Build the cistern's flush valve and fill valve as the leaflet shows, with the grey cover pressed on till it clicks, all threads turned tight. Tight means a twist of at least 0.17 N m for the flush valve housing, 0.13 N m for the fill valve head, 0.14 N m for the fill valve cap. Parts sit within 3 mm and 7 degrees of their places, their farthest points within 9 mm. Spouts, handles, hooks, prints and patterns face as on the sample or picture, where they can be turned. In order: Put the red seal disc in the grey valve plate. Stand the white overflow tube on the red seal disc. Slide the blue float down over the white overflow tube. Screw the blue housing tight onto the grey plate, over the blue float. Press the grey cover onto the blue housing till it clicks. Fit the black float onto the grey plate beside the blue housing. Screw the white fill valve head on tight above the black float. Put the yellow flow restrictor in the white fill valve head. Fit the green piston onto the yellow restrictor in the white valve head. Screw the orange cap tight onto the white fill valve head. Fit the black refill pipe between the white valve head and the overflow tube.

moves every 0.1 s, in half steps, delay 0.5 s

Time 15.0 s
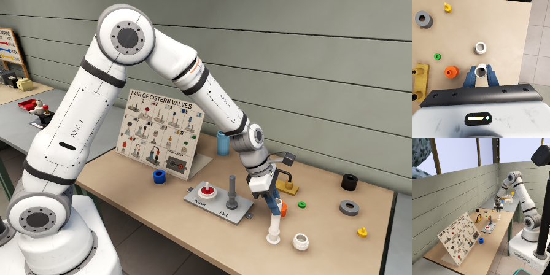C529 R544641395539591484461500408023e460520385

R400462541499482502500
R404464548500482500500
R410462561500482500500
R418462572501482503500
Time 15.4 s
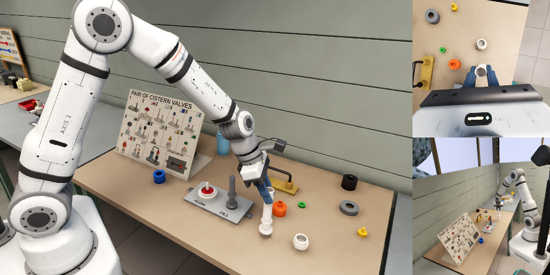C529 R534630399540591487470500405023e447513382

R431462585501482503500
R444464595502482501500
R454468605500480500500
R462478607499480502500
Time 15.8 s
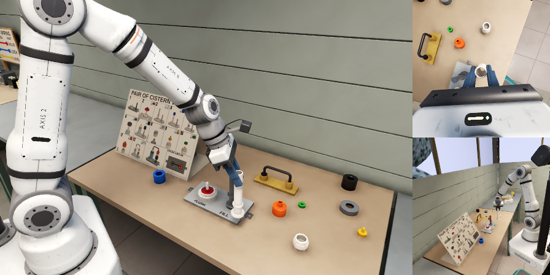C529 R514622409542590492483499402023e429506380

R471504596502480501500
R476530578502480501500
R486540547502484501500
R495536522500490500500
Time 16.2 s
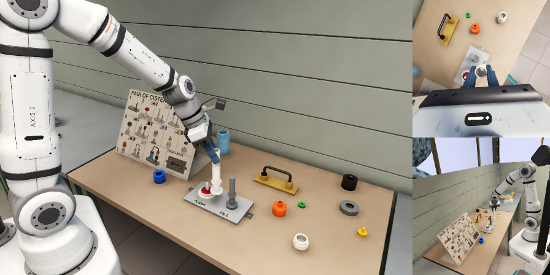C529 R501615428542591497496499400023e421504380

R499522506
R500508500
hold
hold
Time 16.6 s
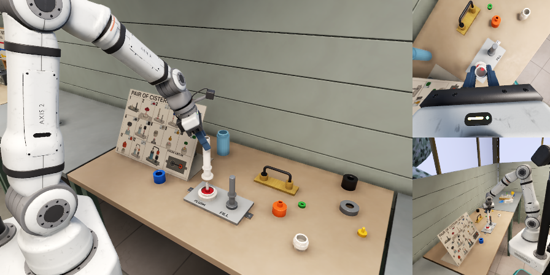C529 R496618444542591503509499400023e424506387

R500514500
R500528500
R502544501
R500548500
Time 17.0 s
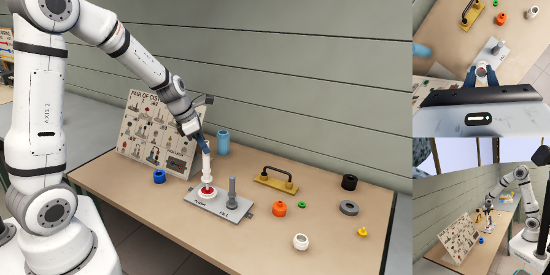C529 R496621445542591504511499401023e425507389

R500540500
R500524500
R500512500
hold
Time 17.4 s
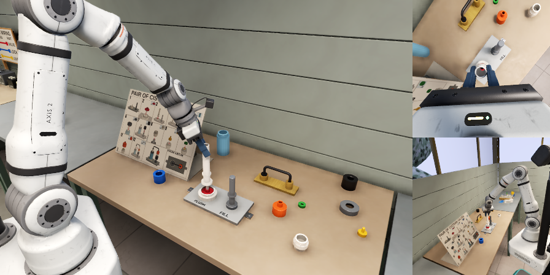C529 R496627445542591504511499401023e428508392

hold
hold
R500502500500500500490
hold
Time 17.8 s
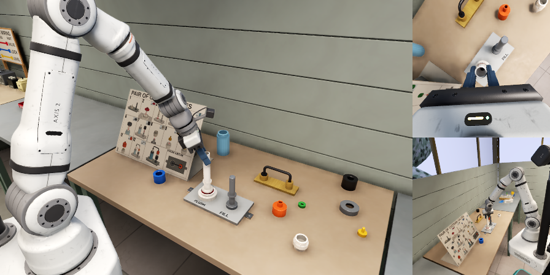C529 R496632445542591504511500401023e431510395

R500504500
hold
hold
hold
R500504500499500502500
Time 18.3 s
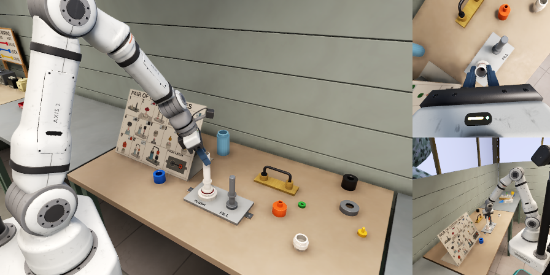C529 R496632445542591504511500401023e431510395

R500510500
R503514499
R503518499501500503500
R503518499
R503518499499500502500
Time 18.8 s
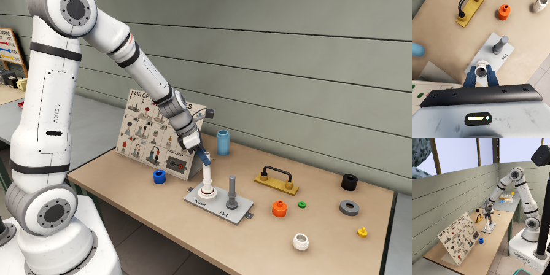C529 R496633445542591504511499401023e431510395

R502524501
R503528499
R504530500
hold
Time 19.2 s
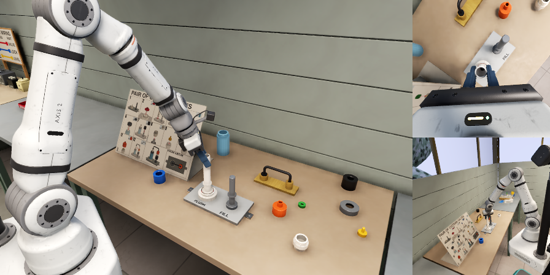C529 R496635445542591505511500401023e432510396

R504530500498500504500
hold
hold
hold
R503518499499500502500
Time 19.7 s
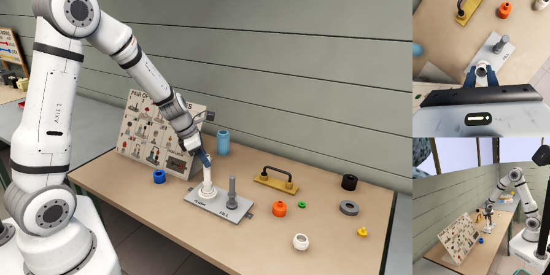C529 R496635445542591505511500401023e432511397

R500508500499500502517
R500506500
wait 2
R502500501500500500500
hold
R500498500
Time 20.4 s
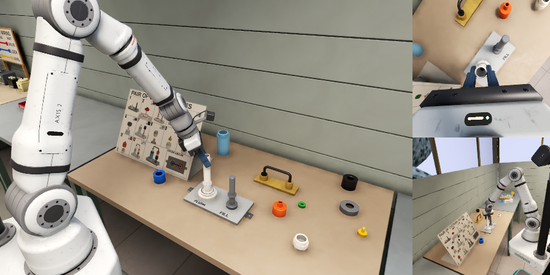C529 R496635445542591504511500401023e432511396

R500486500
R500468500500500500527
R500448500500498500500
R497440501500496500500
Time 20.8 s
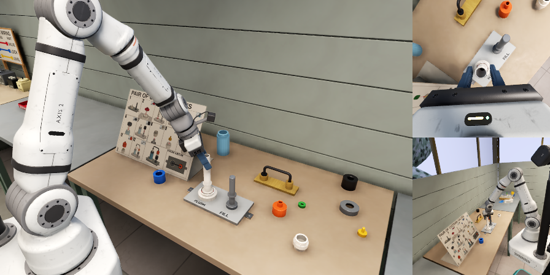C529 R496635445541591504511499401040e432511397

R485458508501492498500
R467484519499488497500
R445516534499482497500
R426538544501480498500
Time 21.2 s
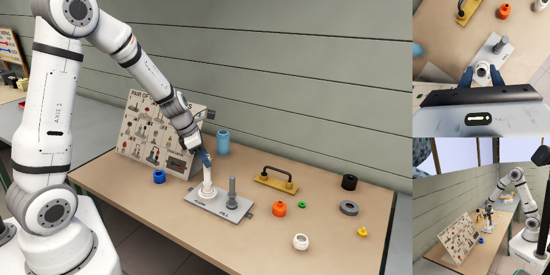C529 R497631445541591504511499401040e429509393

R415550547502478496500
R414556549502478496500
R414558549501480498500
R414560549501480498500
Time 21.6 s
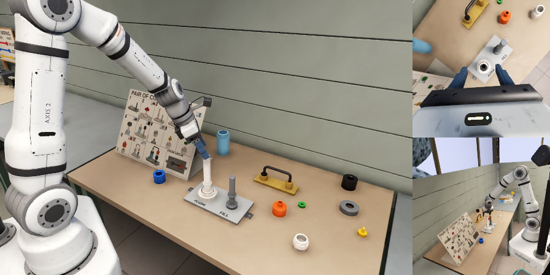C529 R492624448542590507518499402067e424507390

R414560549501478498500
R415562547501478498500
R422564544503480499500
R433562539503482499500
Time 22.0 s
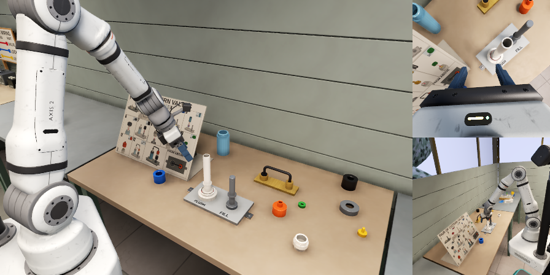C529 R475634457543589514533499406067e422509399

R453550527503486499500
R475536516503490499500
R491520504
R499506502500498500500
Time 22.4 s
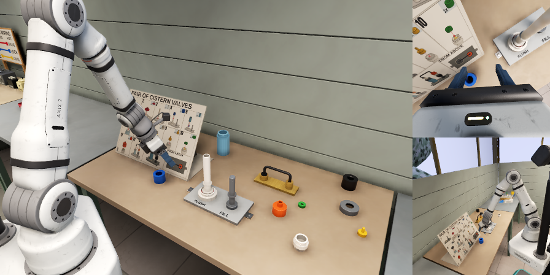C529 R457647468542588521547498412067e419515413

hold
R500498500
hold
hold
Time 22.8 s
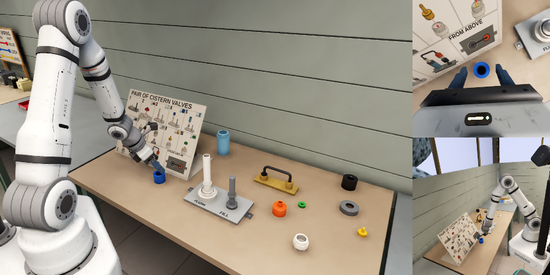C529 R448657472540588526555499417067e417520421

R502510501
R503520499
R503532499
R503540499
R503536499
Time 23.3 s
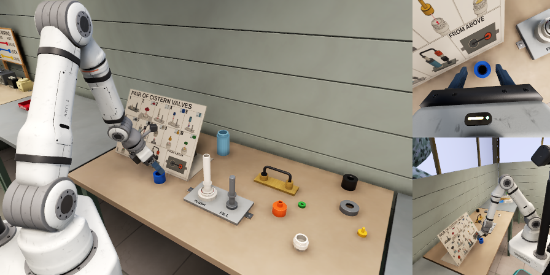C529 R448657472540588526555499417067e417519421

R501526498
R500514500
hold
R500500500
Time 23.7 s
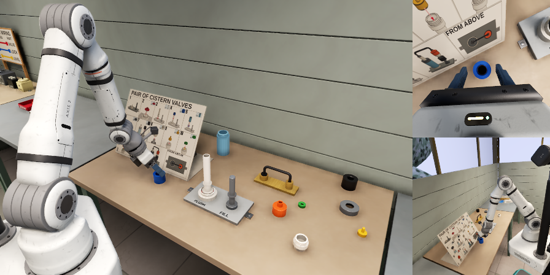C529 R448662472540588526555499417067e419523427

R499500497500500500477
hold
R500500500
hold
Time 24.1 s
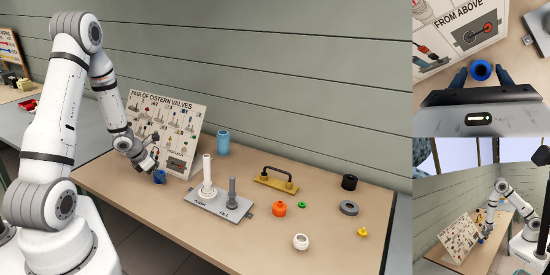C529 R449667472540588526555499417067e419526430

hold
hold
hold
hold
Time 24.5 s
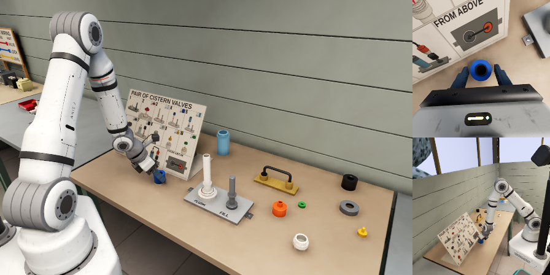C529 R449667472540588526555499417051e419526430

R500484500
R503466499500502500500
R513440493500508500500
R525418484500514500500
R535404478500516500500
R542400473500516500500
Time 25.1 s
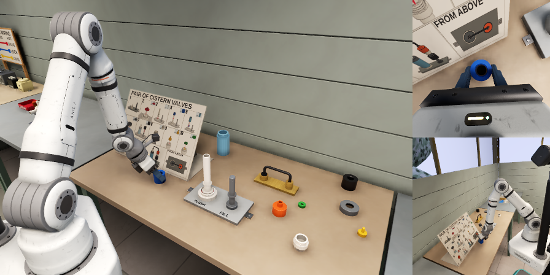C529 R449666472540588526555499417046e419525429

R547400473500516500500
R549402472500516500500
R551406469500518500500
R555408466498518499500
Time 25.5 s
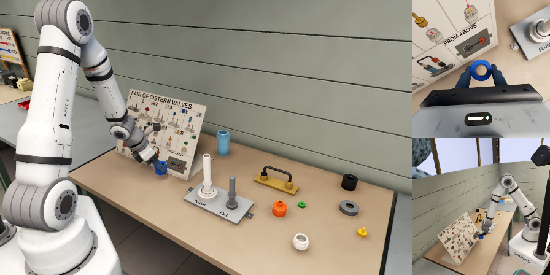C529 R453650469542588523548499412046e418515415

R563414464498518499500
R570426458500518500500
R583446452500520500500
R590468447498520499500
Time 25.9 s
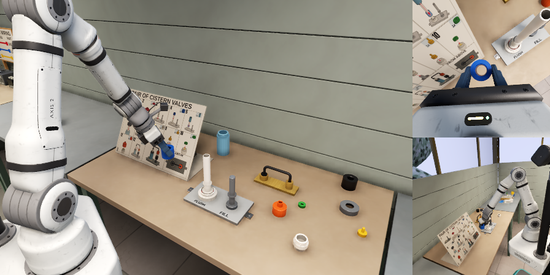C529 R464629464545588518537500407046e417507395

R589496448498518499500
R582516453498516499500
R557528467500512500500
R530528482500508500500
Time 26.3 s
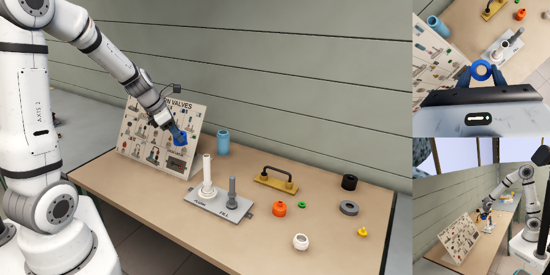C529 R478614455547588512525500403046e416504384

R508518493
R501506498499502497500
hold
hold
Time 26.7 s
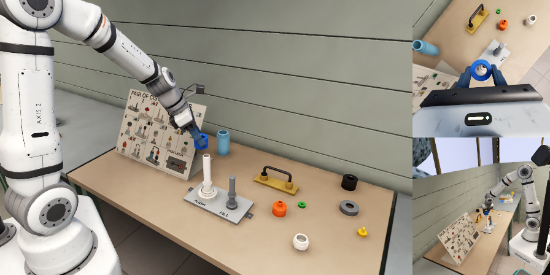C529 R495615445547588506513500401046e421505385

R499508502
R499516502
R499520502
R500520500
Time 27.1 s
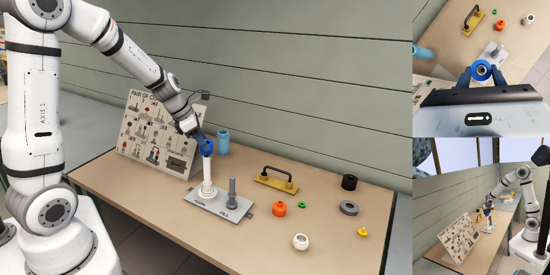C529 R496618444548588505511499401046e422506386

R500524500
R500534500
R500548500
R500562500
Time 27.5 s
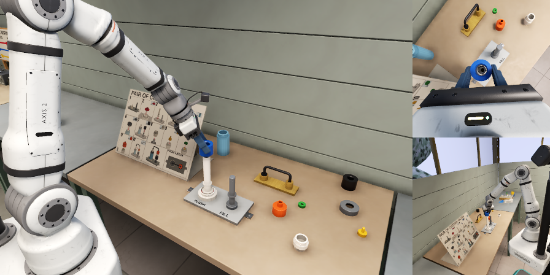C529 R496620445548588505511499401046e424506388

R498568499
R500568500
R500568500
R500564500
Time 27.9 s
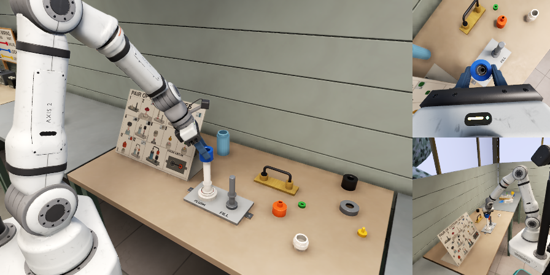C529 R496628445548587505511499401046e427508392

R498550499
R498532499
R498516499
hold
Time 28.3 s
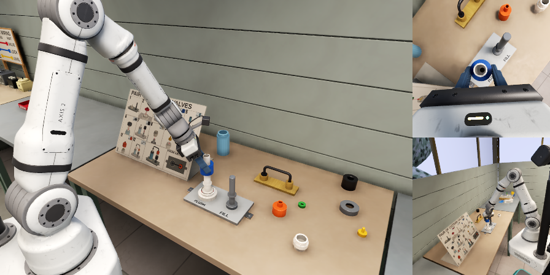C529 R496642445548588505511499401046e434513401

hold
R500502500500500500514
hold
hold
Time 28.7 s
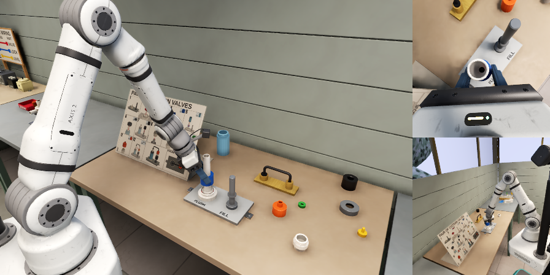C529 R496650444548588505511499401046e439517406

hold
R500496500
R500486500
R502474501
R500450500
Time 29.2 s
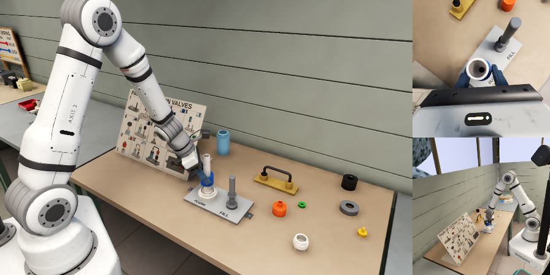C529 R495650444548588505511499401057e439517407

R500428500
R500410500
R500404500
R500408500
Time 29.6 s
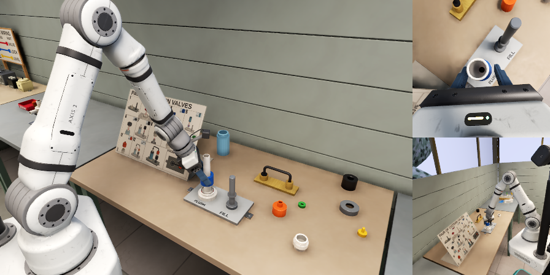C529 R496648445548588505511499401060e437515405

R500418500
R500442500
R500464500
R500484500499500502500
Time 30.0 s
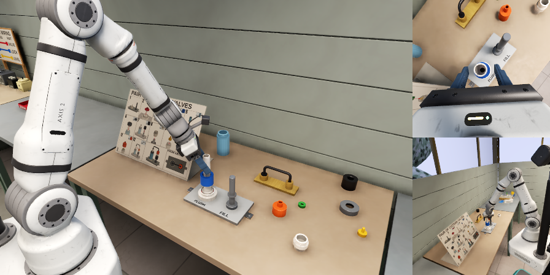C529 R496633445548587505511500401060e428509394

hold
hold
hold
B503500497
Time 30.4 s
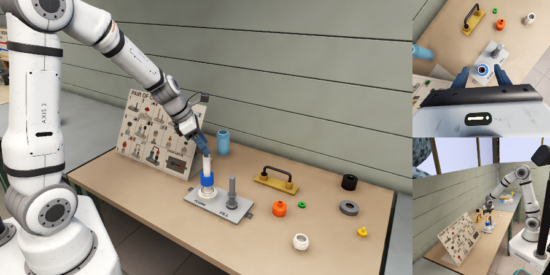C529 R496618445548587505511499401060e422506386

B512500490
B523500479
B531499468
R504502500 B534499461
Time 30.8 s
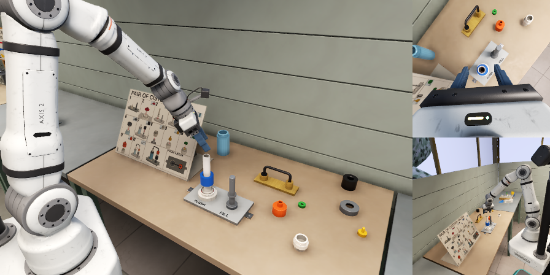C529 R496616445548588505511499401060e422506386

B531499460
B522498467
hold
hold
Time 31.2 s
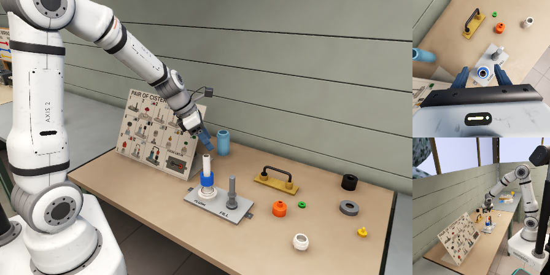C529 R503616446548588504510499400060e430506389

R494496499
hold
hold
hold
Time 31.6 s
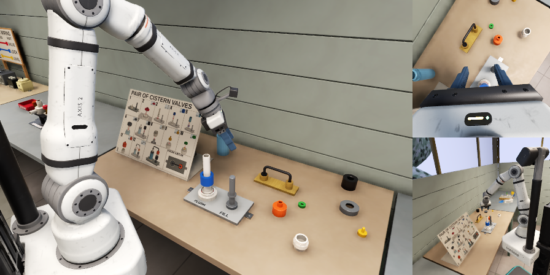C529 R519617445548588500502499400060e439506393

hold
hold
hold
hold
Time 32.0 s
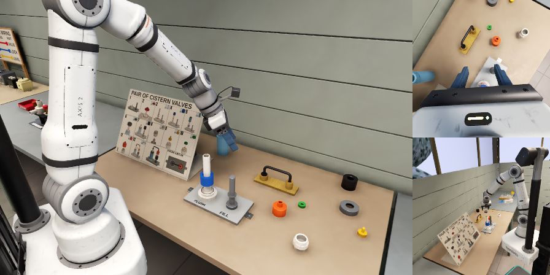C529 R519616444548588500502499400060e439506393

R505502513499500502518 B500500500
R512508529500498504500
R520516556501498509500
R528522579500496515500
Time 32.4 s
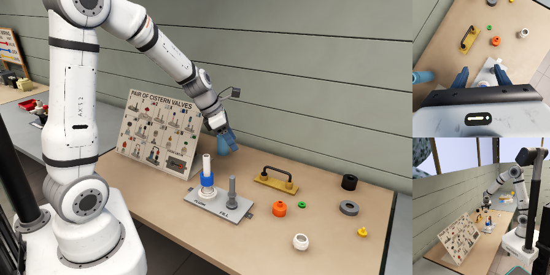C529 R518616444548588500502499400060e439506393

R531526596499496517500
R529526601499496517500
R521526604499496517500
R516526607501494518500
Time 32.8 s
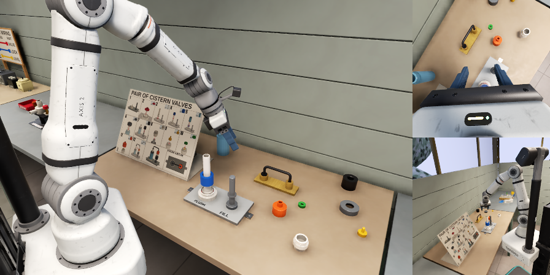C529 R519617448546589500502499400070e443507397

R509526608500494520500
R499526606500494520500
R485528607499496517500
R475528605499496517500
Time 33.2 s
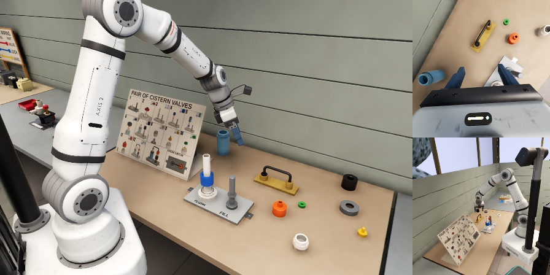C529 R526623468535594500505499400078e455516412

R464526602499496517500
R454528598499494519500
R453532591499494517500
R458536580499496517500
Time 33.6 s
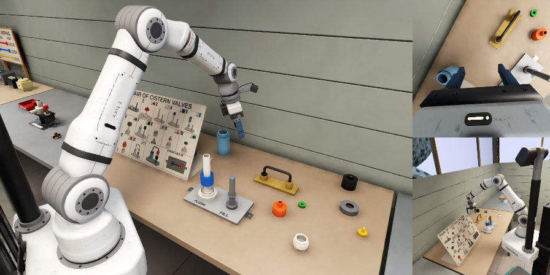C529 R527628490521598501509499400078e463528428

R471534553501498513500
R484530528501498509500
R494516510
hold
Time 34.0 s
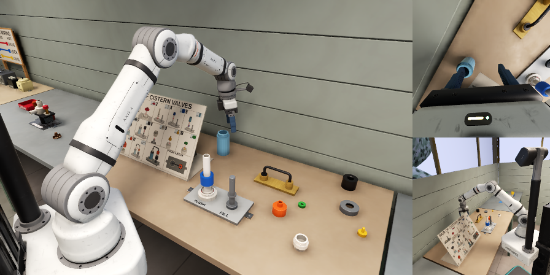C529 R519634512508600500512499401078e465542442

hold
hold
hold
R501512498
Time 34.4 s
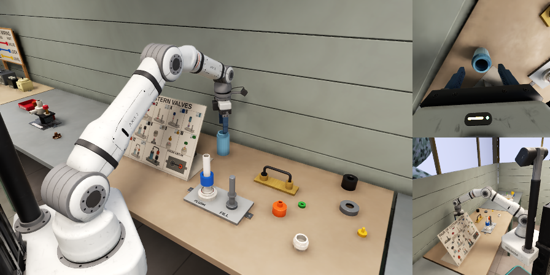C529 R513641521500600499514499401078e467550448

R502526496
R500542496
R500548496
R499544497
R501532498
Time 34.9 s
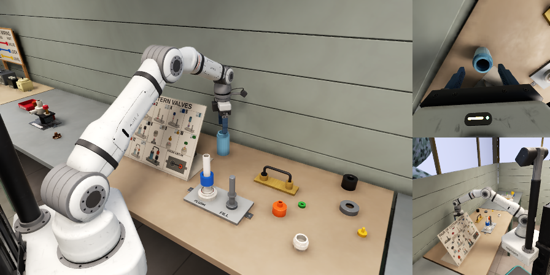C529 R513641522500600500514500401078e467551448

R501518498
hold
hold
R500500500500500500475
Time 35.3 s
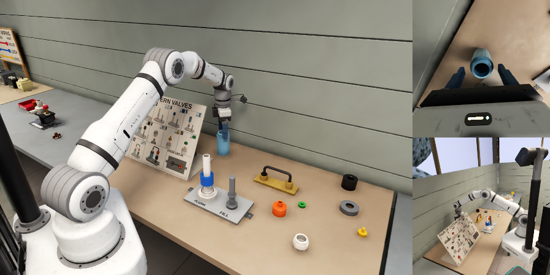C529 R513650521500600499514500401078e468554449

hold
hold
hold
hold
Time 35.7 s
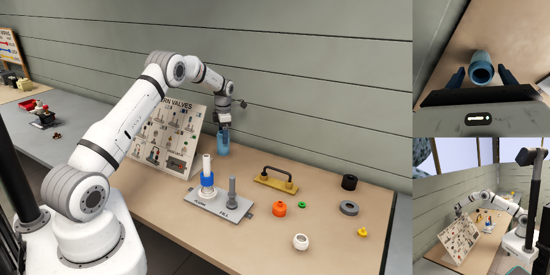C529 R513653520500600500514500401078e468554449

hold
hold
hold
R500484500
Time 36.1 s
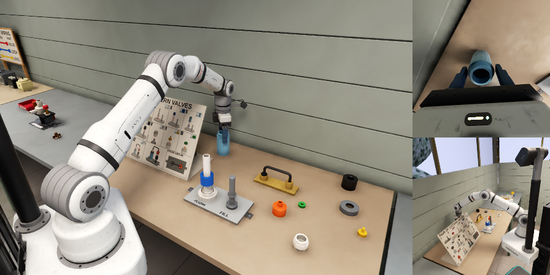C529 R513654520500600500514500401057e468555449

R499466497500498500500
R501438487500494500500
R505418472500492500500
R510410450500490500500
R514416430500490500500
R517428414499490502500
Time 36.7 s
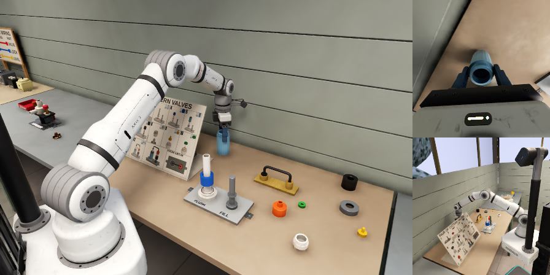C529 R513650520500600500515500401057e468553449

R517438407497490501500
R513444403498490499500
R507446401500490500500
R498446402500490500500
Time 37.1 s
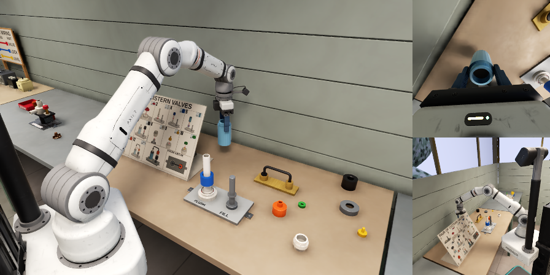C529 R515633511500600500521500402057e466540439

R489446402498488499500
R477446406498488499500
R467444408499490502500
R457444410499490502500
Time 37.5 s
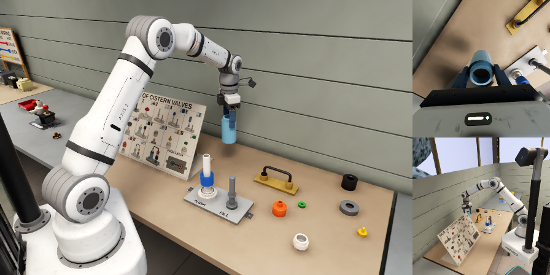C529 R518621491500600500528500404057e463526425

R450448414497490501500
R440454416498490499500
R436462419500488500500
R444488427500488500500
